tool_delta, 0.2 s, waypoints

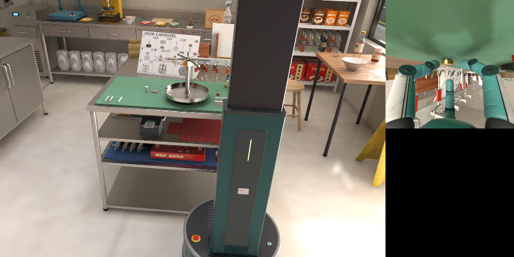R 270 709 1862, -62 62 49, -78 -40 -48, 48, tips 0 -33 152, 28 16 152, -28 16 152. Base. Camera 1558, 2 49 87, 100 -4 0

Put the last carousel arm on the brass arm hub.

R496494506500500500500t500501500i500500500m500500500 B500500500
